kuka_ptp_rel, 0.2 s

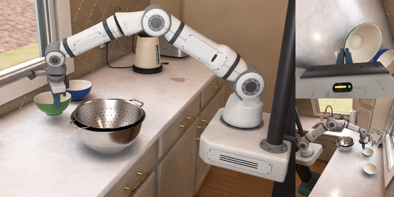R joints -26 52 63 -18 59 -15, 728 261 100, 23 -19 -96, 74 -61 30, 4. Torso joints 563. Camera -133 1269 654, 39 -84 -38, -90 -43 1

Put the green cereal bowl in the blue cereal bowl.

PTP_REL {A1 -0.04, A2 -0.22, A3 0.28, A4 -0.21, A5 -0.17, A6 0.22}
GRIP(0.4)
